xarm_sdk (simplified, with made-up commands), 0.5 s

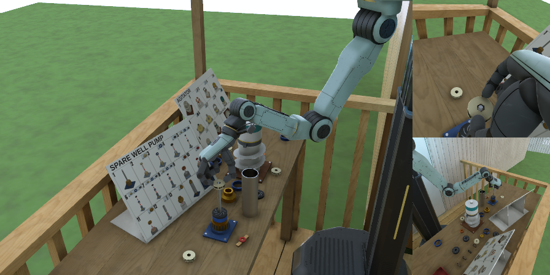R 538 485 200, -20 33 -92, 86 51 0, 20, tips 22 29 129, 23 82 131, 8 54 76, -14 51 68. Base. Camera 261 1517 994, 25 -83 -50, -96 -26 -4
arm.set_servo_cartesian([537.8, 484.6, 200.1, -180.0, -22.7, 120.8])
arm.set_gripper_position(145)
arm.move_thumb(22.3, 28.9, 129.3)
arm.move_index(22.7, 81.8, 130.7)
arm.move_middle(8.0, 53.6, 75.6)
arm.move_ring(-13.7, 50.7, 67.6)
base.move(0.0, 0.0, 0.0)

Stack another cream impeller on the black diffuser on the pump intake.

arm.set_servo_cartesian([536.9, 484.4, 194.0, -180.0, -22.7, 120.8])
arm.set_gripper_position(34)
arm.move_thumb(22.0, 36.0, 126.6)
arm.move_index(23.9, 73.1, 127.5)
arm.move_middle(8.0, 53.6, 75.5)
arm.move_ring(-13.7, 50.7, 67.5)
